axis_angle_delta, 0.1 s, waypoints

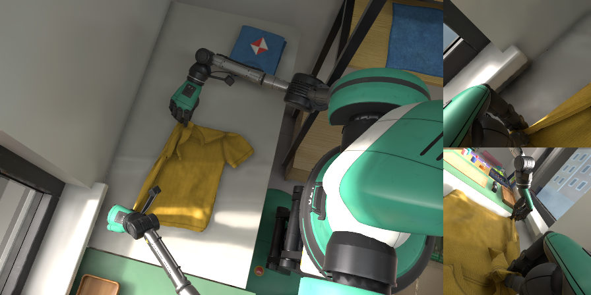R 481 -251 77, 11 37 -92, 25 89 38, 0, tips 19 42 124, 22 57 127, 4 47 126, -13 47 122, -28 49 109. L 579 99 30, 1 0 -100, -99 12 -1, 0, tips 15 -37 125, 22 -51 126, 6 -51 126, -13 -47 122, -27 -49 110. Base. Camera 247 195 1199, 8 -32 -94, -97 -24 0

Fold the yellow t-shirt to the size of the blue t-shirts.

right position: -0.4 0.6 -0.6; rotation: -0.85 0.19 -0.49 0.6; thumb: 0.3 4.4 -2.9; index: -0.4 -3.3 -1.7; middle: 0.2 -1.1 -0.8; ring: 0.0 0.0 0.0; little: 0.0 0.0 0.0
left position: 0.0 0.8 -0.2; rotation: 0.19 0.18 -0.97 0.4; thumb: 0.6 -4.7 -3.0; index: -0.4 2.8 -1.5; middle: -0.1 1.4 -0.8; ring: 0.0 -0.1 0.0; little: -0.1 -0.1 0.0
base: 0.0 0.0 0.0
